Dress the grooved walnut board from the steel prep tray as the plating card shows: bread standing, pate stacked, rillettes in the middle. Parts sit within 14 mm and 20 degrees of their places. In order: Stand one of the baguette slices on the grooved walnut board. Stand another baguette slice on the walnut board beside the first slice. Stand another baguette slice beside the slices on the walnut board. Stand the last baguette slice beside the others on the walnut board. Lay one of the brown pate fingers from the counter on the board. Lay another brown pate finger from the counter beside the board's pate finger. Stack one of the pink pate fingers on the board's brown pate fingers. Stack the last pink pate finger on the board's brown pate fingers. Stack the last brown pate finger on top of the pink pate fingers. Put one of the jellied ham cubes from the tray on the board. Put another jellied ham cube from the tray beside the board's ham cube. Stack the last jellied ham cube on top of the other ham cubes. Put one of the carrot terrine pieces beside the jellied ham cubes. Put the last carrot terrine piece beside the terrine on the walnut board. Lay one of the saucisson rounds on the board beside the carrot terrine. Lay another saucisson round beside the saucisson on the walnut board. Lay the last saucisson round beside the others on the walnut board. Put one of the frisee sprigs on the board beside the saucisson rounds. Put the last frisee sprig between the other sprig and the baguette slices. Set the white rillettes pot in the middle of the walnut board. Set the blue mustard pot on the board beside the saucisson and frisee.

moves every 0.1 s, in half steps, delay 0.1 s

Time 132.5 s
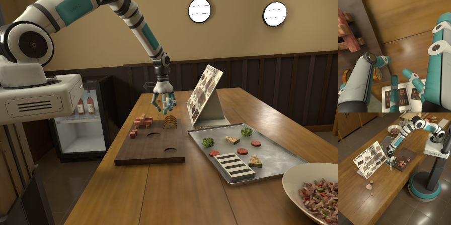C517 R487577526500600501594500534039t500472646i611464630m516522646r484522647l387463629e444444465

B505532500
B506538500
B507544500
B508550499
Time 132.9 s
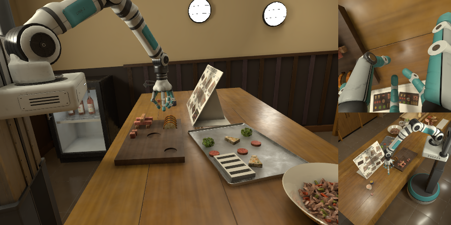C517 R485577542500600500594500534039t500472646i611464630m516522646r484522647l387463629e442445479

B509555499
B509559500
B509562500
B510564499
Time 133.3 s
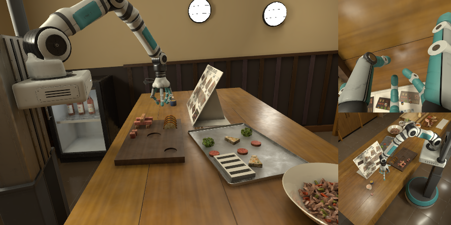C517 R483578567500600500594500534039t500472646i611464630m516522646r484522647l387463629e440445503

R498496496 B510564499
B510564500
B510563500
B510561500
